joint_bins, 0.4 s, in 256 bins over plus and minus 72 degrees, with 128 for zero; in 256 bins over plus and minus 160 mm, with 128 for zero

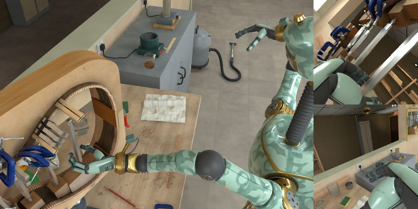R joints 35 108 -130 108 99 109 -81, 250 -325 1424, 73 38 -56, 49 -87 6, 81, tips 13 -10 103, 18 89 104, 3 90 105. L joints 129 9 13 77 26 48 59, 642 222 1275, 95 -30 7, -31 -95 4, 27, tips 13 -19 105, 17 -59 105, 4 -59 105. Torso joints 800. Camera 247 673 1921, 24 -73 -64, -95 -32 0

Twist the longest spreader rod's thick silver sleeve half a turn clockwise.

128 129 128 128 129 128 129 255 128 128 128 128 128 128 128 128 128 118 112 131 104 176 144 96 87 128 128 128 128 128 128 128 128 128 128
